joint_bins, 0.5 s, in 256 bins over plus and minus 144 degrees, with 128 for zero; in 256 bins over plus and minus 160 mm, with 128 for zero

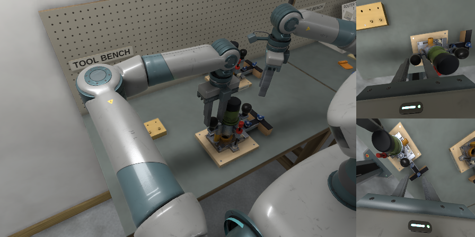R joints 99 58 -77 122 -75 104 22, 483 -302 224, 0 0 -100, 71 -71 0, 47. L joints 100 7 -88 105 100 -91 -81, 478 -82 170, 0 0 -100, 0 -100 0, 45. Torso joints 678. Base. Camera 38 309 761, 61 -34 -71, -49 -87 0

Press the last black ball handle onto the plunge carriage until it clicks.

128 128 128 128 128 128 128 93 129 128 129 128 129 127 128 89 128 128 128 128
